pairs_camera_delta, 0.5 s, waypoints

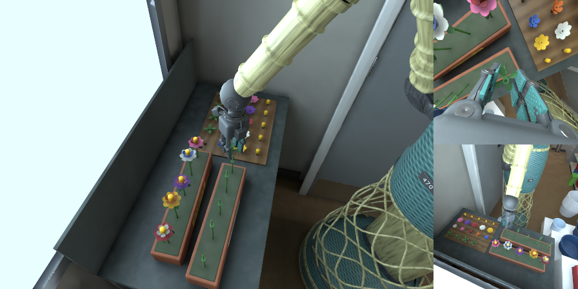R 53 11 885, 0 63 78, 87 -38 30, 32. Base. Camera 912, -2 -63 -78

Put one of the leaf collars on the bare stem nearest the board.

position x=+3 y=+16 z=+6 rotation rx=+0.3 ry=-0.2 rz=-0.7 grip=-3 | base forward=+0 left=+0 turn_left=+0.0
